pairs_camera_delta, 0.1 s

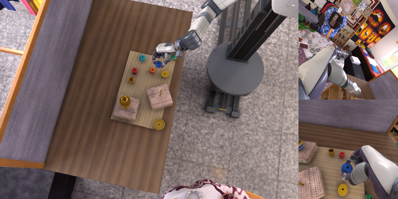R 48 -180 1371, -24 64 73, -89 -45 10, 15, tips 15 27 124, 16 69 125, 6 45 63, -10 42 56, -22 42 51. L 607 -5 900, -98 11 16, -6 -96 28, 96, tips 15 12 123, 21 -106 124, 4 -106 125, -13 -107 122, -28 -104 102. Camera 1409, 2 -26 -96

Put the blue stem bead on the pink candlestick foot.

R: position x=+8 y=+33 z=-39 rotation rx=+0.1 ry=-1.3 rz=-4.6 grip=-14 thumb thumb_x=+2 thumb_y=+21 thumb_z=-6 index index_x=+2 index_y=-21 index_z=-7 middle middle_x=+0 middle_y=+0 middle_z=+0 ring ring_x=+0 ring_y=+0 ring_z=+0 little little_x=+0 little_y=+0 little_z=+0 | L: position x=+0 y=+0 z=+0
